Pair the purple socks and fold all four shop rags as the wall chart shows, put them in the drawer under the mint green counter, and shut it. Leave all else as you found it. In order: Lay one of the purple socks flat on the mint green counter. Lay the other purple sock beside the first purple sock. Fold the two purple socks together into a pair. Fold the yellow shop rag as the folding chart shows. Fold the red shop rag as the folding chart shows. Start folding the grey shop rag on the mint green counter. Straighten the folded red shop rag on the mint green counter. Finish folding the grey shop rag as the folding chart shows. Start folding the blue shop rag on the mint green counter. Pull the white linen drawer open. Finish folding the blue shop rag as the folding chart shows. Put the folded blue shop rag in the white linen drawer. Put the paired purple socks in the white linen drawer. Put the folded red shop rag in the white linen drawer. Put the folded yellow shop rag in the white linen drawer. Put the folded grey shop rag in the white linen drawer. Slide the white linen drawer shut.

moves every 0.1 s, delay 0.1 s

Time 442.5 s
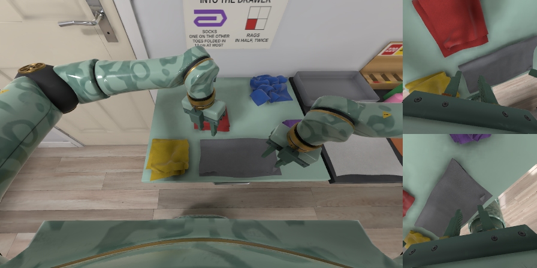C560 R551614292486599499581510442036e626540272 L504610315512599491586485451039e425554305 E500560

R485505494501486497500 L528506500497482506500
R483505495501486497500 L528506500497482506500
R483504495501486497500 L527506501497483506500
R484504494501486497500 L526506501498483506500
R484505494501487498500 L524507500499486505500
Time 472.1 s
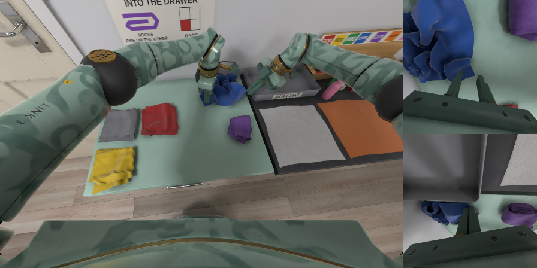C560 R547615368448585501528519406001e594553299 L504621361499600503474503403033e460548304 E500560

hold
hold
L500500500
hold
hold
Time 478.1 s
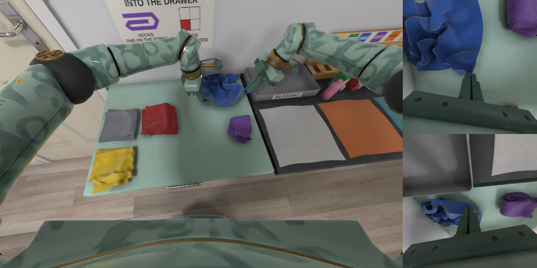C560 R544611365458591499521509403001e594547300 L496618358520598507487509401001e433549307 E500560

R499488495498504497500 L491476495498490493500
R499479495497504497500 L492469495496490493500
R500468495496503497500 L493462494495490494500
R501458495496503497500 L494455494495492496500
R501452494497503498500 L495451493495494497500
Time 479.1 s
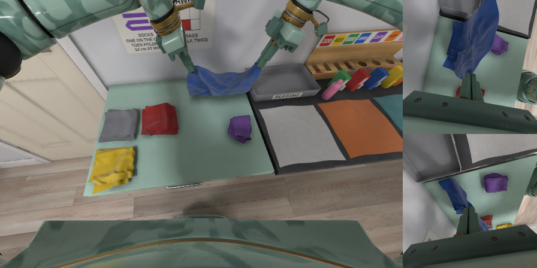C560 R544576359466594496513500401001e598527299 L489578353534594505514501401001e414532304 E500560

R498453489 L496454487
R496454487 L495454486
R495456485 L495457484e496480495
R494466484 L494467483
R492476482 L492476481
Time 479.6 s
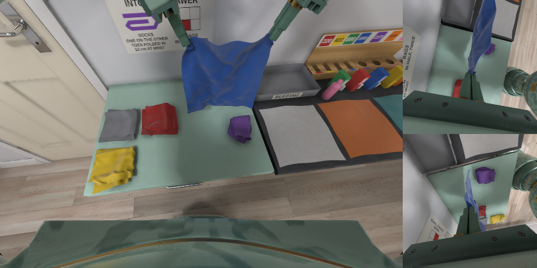C560 R543553353466594495513500401001e599515296 L487555346534594505513500401001e411519302 E500560

R486488477 L487488477
R481495473 L481496473500500501500
R474498468 L474500468
R469499464 L469500464
R467499463 L467500463
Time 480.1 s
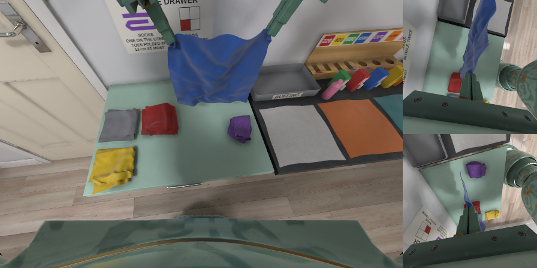C560 R535546340466594496513500401001e601512293 L479548334534594505513501401001e400517296 E500560

R468499464 L468501463
R470501464498500501500 L470503463498501500500
R471504463496500501500 L471505464496501500500
R472507463495499500500 L472507464494501500500
R474508466494499500500 L474509466493501500500
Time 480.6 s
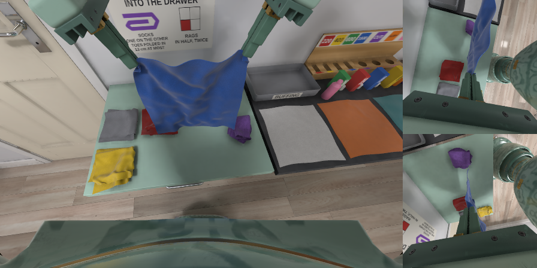C560 R519547322466594494513498401001e600513294 L463549315534594503513499401001e383520283 E500560

R479507473494499500500 L479508472494501500500
R485506480495499500500 L486506480495501500500
R493503489 L493504490
hold
L500500499
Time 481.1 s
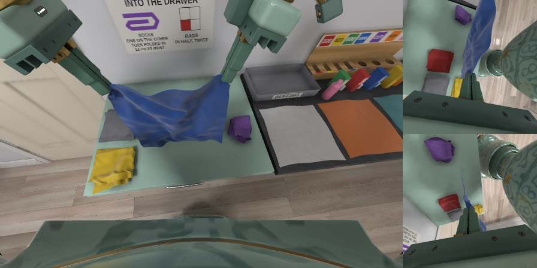C560 R510550309467593486515490402001e595515298 L454553302535594495511491401001e374524274 E500560

hold
hold
hold
hold
hold
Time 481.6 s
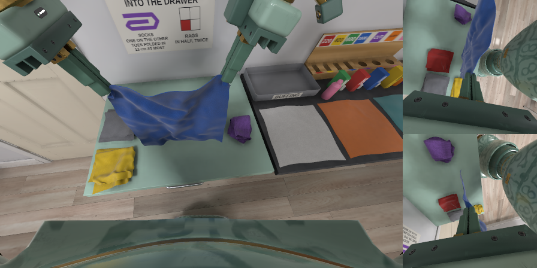C560 R510550309467593485515490402001e595515298 L454553302535594495511490401001e374524274 E500560

hold
hold
hold
hold
hold
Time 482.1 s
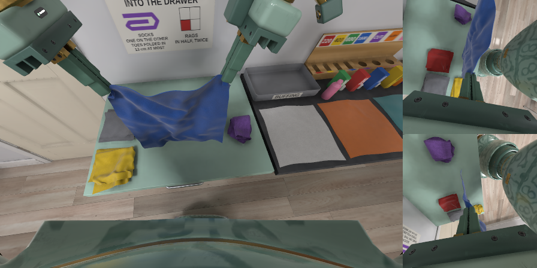C560 R510550309467593486515490402001e595515298 L454553302535594495511490401001e374524274 E500560

hold
hold
hold
hold
hold
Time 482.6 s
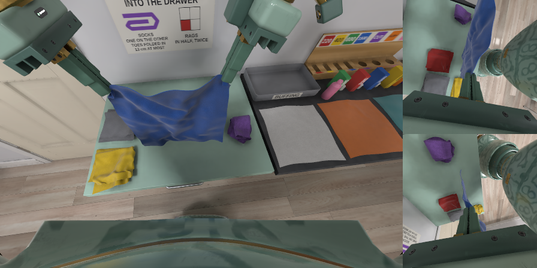C560 R510550309467593486515490402001e595515298 L454553302535594495511490401001e374524274 E500560

hold
hold
hold
hold
hold
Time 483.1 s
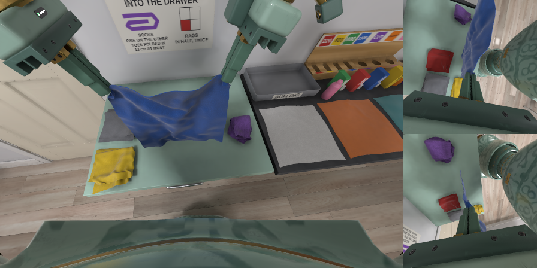C560 R510550309467593486515490402001e595515298 L454553302535594495511490401001e374524274 E500560

hold
hold
hold
hold
hold
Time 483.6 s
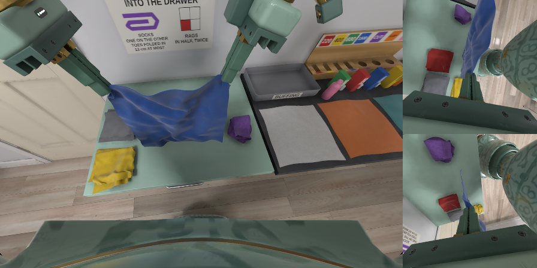C560 R510550309467593486515490402001e595515298 L454553302535594495511490401001e374524274 E500560

hold
hold
hold
R502501486496499499500 L501501486496501499500
R505502472491499499500 L502502472491502498500
R507503459487498499500 L502503459487502498500
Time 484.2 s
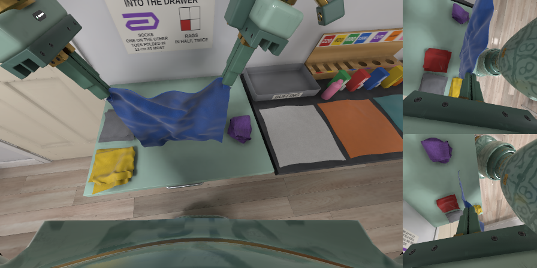C560 R510551306468593482516486402001e595515298 L455553299535593491510486401001e374524273 E500560

R508504453485497499500 L503505453485502498500
R508506455484497498500 L503507455485503498500
R507507459484497498500 L503508459485503498500
R506509464484497498500e505512500 L502509464485503498500
R505511466485498499500e504514500 L502511466485503498500
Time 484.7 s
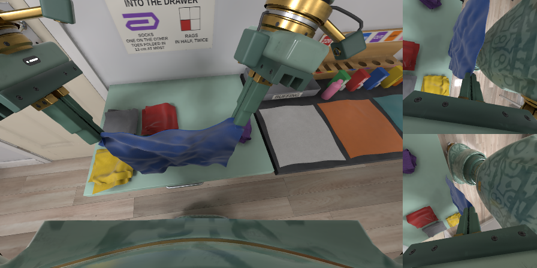C560 R514554284472586458519462410001e599521297 L456556277538586467505462408001e371529270 E500560

R504512472488498499500 L502512472488502498500
R503515479492498499500 L502515479491501499500e497508495
R502520487496499500500 L501520487e498506495
R502526492 L501526493
R501532495 L501532496
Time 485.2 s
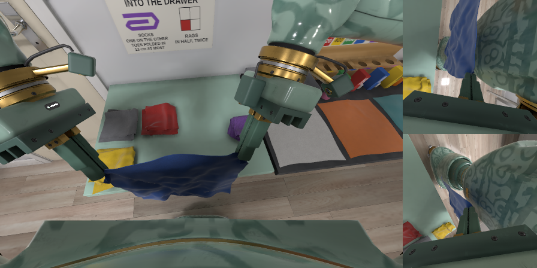C560 R516563273474579444521448417001e601528297 L457565266539579453502448414001e369533267 E500560

R501536497500500500500 L500535498
R501534498 L500533498
R501529499 L500528500
R499521505503500500500 L500521505503499500500
R498515512506501500500 L498516512506499501500
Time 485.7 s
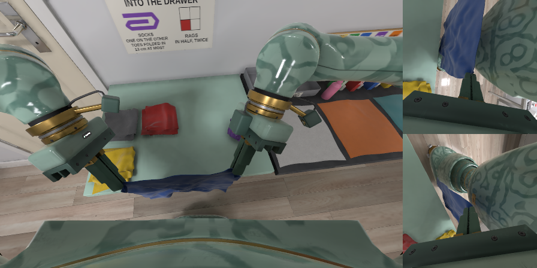C560 R517579272474579444521448417001e602538297 L457582265539579453502448415001e368540266 E500560

R497511521511502501500 L497511521510498502500
R497510528514503501500 L497509528513498502500
R497509531514503501500 L497508532514497502500
R496508532514502501500 L496508532514497502500
R496508531513502501500 L496508531513498502500
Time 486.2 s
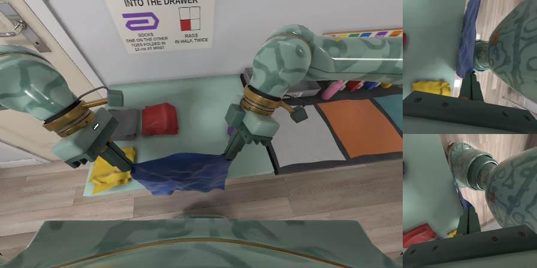C560 R515585285471588462518466408001e602537297 L456588278538588471507466406001e369541266 E500560

R497508529512502501500 L496508528512498502500
R497508528511502501500 L497508528511498502500e500498502
R497507528511502501500 L497507528511498501500e501497502
R497507528510502501500 L497506529510498501500
R497506528508501501500 L496505529508498501500
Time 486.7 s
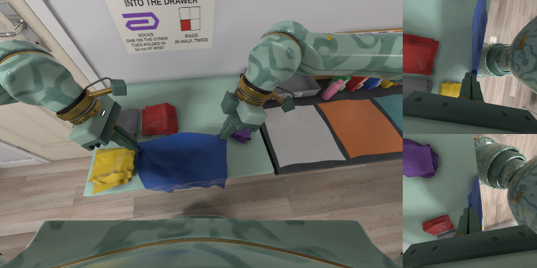C560 R513589301468593481515485402001e601536298 L454592293536593490510486402001e369540267 E500560

R496505532507501501500 L496505532507499501500
R495505535507501501500 L496505535506499501500
R496505536506501501500 L496504536506499501500
R496504535505501501500 L496503535505499500500
R497503528504501500500 L497502528504499500500
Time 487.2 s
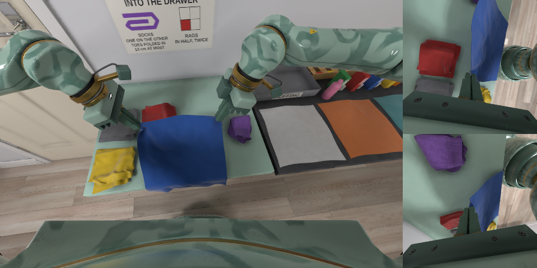C560 R510592318466594492514496401001e597536299 L451595311534594501512497401001e371541271 E500560

R497502520503501500500 L497501520503499500500
R499500510 L499500510
hold
R500499500501500500500
hold
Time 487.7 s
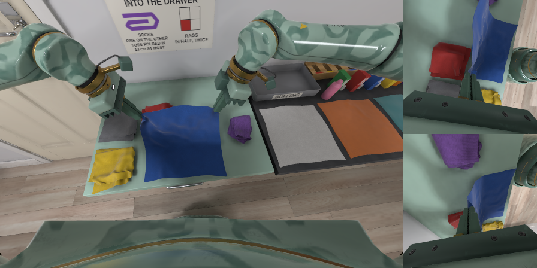C560 R509593326466594495513499401001e594537301 L451595318534594504513500401001e373541273 E500560

hold
hold
hold
L500500499
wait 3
R501501497501501500500 L501501498501500500500
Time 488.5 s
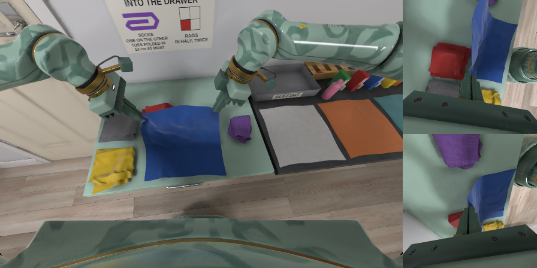C560 R509593326466594495513500401001e594537301 L450596318534594504513500401001e373541273 E500560

R503503494 L502502497503501501500
R504505491502502501500 L504505495504502501500
R505506489503503501500 L505507494505502501500
R504507487503503501500 L504507493505502501500
R503507487503503501500 L503506491504501500500
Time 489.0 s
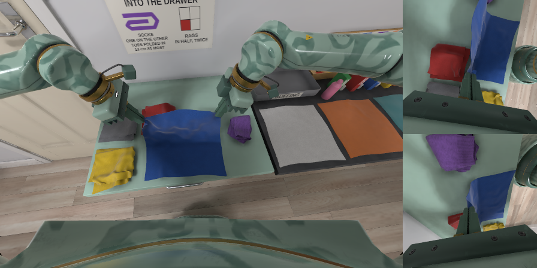C560 R511595322465594500510503401001e597538299 L452598316533594509511506401001e373542273 E500560

R502506488503502500500 L502506490503500500500
R502504489502501500500 L501506490503500500500
R501504489502500500500 L501505490503500500500
R501505489502500500500 L501505489
R501505489502501501500 L501505489502499501500
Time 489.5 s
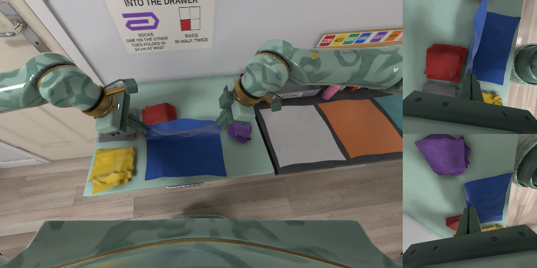C560 R512599316465594505507508401001e601540297 L453601311533593514510511401001e371544270 E500560

R501505489502501501500e504500497 L500505489503499501500
R501506488503500500500 L501506488
R501507487503500500500 L501508487502500500500
R501509487503500500500 L501510487503500500500
R501509488503501501500 L501509487503499500500
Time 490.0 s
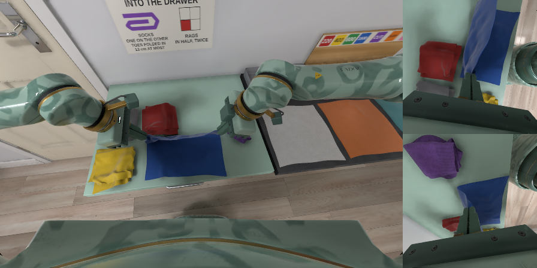C560 R513602310464593509506512401001e603541296 L454605305532593518511515402001e370546267 E500560

R500507490 L500507490502499501500
R500505492502500500500 L500505493502500501500
R500503496 L500503496
L500501498
hold
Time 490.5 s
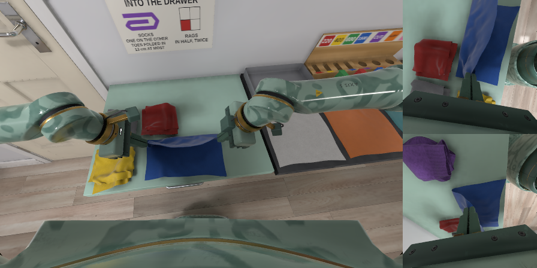C560 R513605306464593512506515401001e603544295 L454608301531593521511519402001e369547265 E500560

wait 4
R501499500 L500499501
R501500501 L501499502 B498500500
R501500503 L501500503 B497500501
R501499503 L501500503 B496500502
R502499505500501500500 L501499505 B495500502
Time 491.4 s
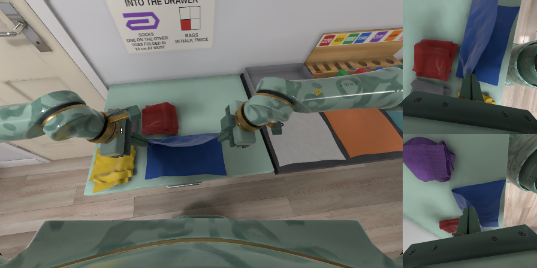C560 R513606307464593512506515401001e604544295 L454608302531593521511519402001e370547266 E500560

R502500506 L502499507 B494500502
R503500507 L502499508 B493501502
R503499508 L503500509500501500500 B491501503
R502499509501501500500 L503499510 B490501503
R503499509 L503499511 B489500503
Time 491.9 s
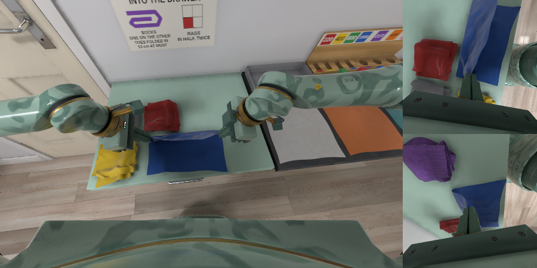C560 R514605311464593512505515401001e604543295 L455608307531593521510518402001e371548269 E500560

R504500511 L504499512501501500500e504497508 B489500503
R504500512500501500500 L504500513 B488501504
R504499513 L504499514 B487501505
R504499512500501500500 L504499515500501499500 B486501505
R505500514 L505499516 B485501505
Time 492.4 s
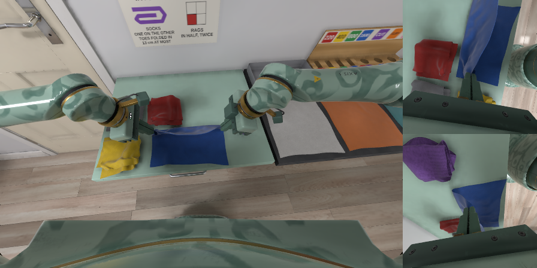C560 R516605317464593513503515401001e605543295 L457608314532593521509519402001e374547274 E500560

R505500514501501500500 L505499516 B484501505
R505500515 L504499517500501500500 B484501505
R506499515500502500500 L505499518 B484501505
R506500516 L506499519501501500500 B483501505
R506500517 L506499519501501500500 B482501506
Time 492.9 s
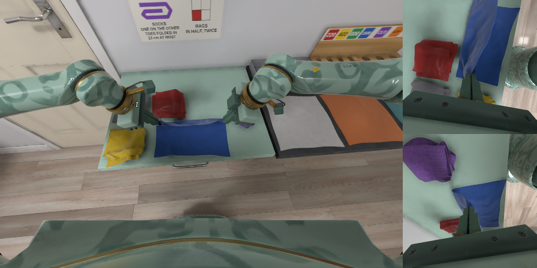C560 R519606325465593514501515401001e605543295 L460608323532593520507518402001e378548279 E500560

R506499516501501500500 L506498517 B483501506
R506499516 L506499518500501500500 B483501505
R506500517501502500500 L506500519 B482501505
R506499517 L506499519501501500500 B482501506
R506499516 L506498519501501500500 B482501506
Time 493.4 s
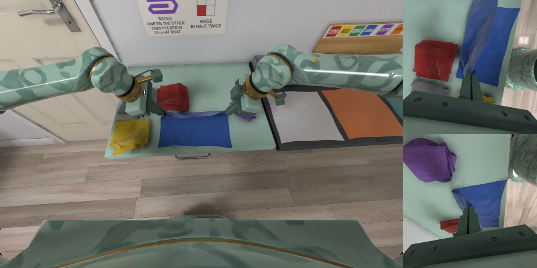C560 R522606334465592515499515401001e605543295 L462608333532593519505518402001e383548285 E500560

R507500516500501499500 L506499519 B482501506
R507500516500502500500 L506500519500501500500 B482501506
R507499516 L507499518 B483501506
R506499515501501500500 L507498517501501500500 B483501505
R506500516 L506499517501502500500 B483501505
